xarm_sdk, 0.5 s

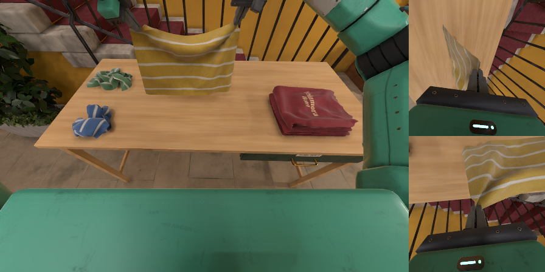R 756 -121 1188, 51 15 -85, -18 98 7, 2. L 706 240 1186, 51 -19 -84, 85 -4 53, 2. Base. Head 0 57. Camera 126 1 1382, 54 0 -84, 0 -100 0
right.set_servo_cartesian([756.4, -120.7, 1187.5, 175.6, 31.5, -171.9])
right.set_gripper_position(16)
left.set_servo_cartesian([705.5, 240.5, 1186.1, 147.9, 8.1, 82.1])
left.set_gripper_position(17)
base.move(0.0, 0.0, 0.0)
head.move(0.1, 57.4)

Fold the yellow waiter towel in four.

right.set_servo_cartesian([755.3, -130.7, 1200.9, 168.7, 34.4, -183.9])
right.set_gripper_position(0)
left.set_servo_cartesian([751.8, 243.2, 1199.9, 145.0, 9.4, 86.5])
left.set_gripper_position(18)
head.move(0.1, 57.3)
